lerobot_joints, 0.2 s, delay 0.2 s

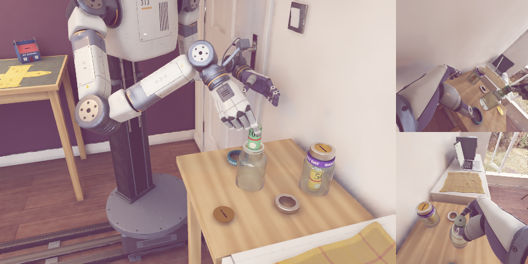R joints 38 27 -36 109 11 -89 94, 635 -158 186, 39 40 -83, 71 -70 0, 15, tips 15 26 124, 15 67 125, 6 45 62, -10 43 56, -22 42 51. L joints -9 13 -9 125 25 -39 66, 509 96 151, 43 -85 -31, -89 -45 0, 96, tips 15 12 123, 21 -106 124, 4 -106 125, -13 -107 122, -28 -104 102. Torso joints 719. Camera 941 -765 557, -54 67 -50, 78 63 0
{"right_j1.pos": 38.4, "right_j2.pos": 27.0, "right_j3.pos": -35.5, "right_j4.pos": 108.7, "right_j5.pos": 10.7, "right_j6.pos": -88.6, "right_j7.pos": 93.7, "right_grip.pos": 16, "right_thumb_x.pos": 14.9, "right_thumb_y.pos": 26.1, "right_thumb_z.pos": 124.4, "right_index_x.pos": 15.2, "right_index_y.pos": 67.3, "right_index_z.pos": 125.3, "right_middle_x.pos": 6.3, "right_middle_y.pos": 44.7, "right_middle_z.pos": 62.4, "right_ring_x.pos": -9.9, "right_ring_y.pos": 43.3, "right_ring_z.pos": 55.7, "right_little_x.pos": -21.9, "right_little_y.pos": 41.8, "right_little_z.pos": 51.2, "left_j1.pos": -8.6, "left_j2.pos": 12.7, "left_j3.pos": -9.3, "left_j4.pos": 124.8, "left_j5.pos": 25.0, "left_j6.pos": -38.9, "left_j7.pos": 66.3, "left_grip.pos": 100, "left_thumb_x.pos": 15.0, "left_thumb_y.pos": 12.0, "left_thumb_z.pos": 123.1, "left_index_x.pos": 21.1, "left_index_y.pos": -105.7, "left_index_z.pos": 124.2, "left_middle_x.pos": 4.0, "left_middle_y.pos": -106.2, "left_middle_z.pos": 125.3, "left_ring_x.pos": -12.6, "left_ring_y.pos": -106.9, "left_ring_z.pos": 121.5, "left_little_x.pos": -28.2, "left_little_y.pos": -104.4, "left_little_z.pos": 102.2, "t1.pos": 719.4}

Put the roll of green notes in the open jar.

{"right_j1.pos": 34.5, "right_j2.pos": 27.0, "right_j3.pos": -36.3, "right_j4.pos": 106.6, "right_j5.pos": 7.9, "right_j6.pos": -83.4, "right_j7.pos": 94.8, "right_grip.pos": 0, "right_thumb_x.pos": 16.7, "right_thumb_y.pos": 42.1, "right_thumb_z.pos": 120.4, "right_index_x.pos": 17.1, "right_index_y.pos": 52.7, "right_index_z.pos": 121.0, "right_middle_x.pos": 6.3, "right_middle_y.pos": 44.8, "right_middle_z.pos": 62.4, "right_ring_x.pos": -10.0, "right_ring_y.pos": 43.6, "right_ring_z.pos": 55.5, "right_little_x.pos": -21.5, "right_little_y.pos": 41.8, "right_little_z.pos": 51.3, "left_j1.pos": -8.6, "left_j2.pos": 12.7, "left_j3.pos": -9.3, "left_j4.pos": 124.8, "left_j5.pos": 25.0, "left_j6.pos": -38.8, "left_j7.pos": 66.3, "left_grip.pos": 100, "left_thumb_x.pos": 15.0, "left_thumb_y.pos": 11.9, "left_thumb_z.pos": 123.1, "left_index_x.pos": 21.1, "left_index_y.pos": -105.6, "left_index_z.pos": 124.2, "left_middle_x.pos": 4.0, "left_middle_y.pos": -106.2, "left_middle_z.pos": 125.3, "left_ring_x.pos": -12.6, "left_ring_y.pos": -106.9, "left_ring_z.pos": 121.5, "left_little_x.pos": -28.2, "left_little_y.pos": -104.4, "left_little_z.pos": 102.2, "t1.pos": 719.4}
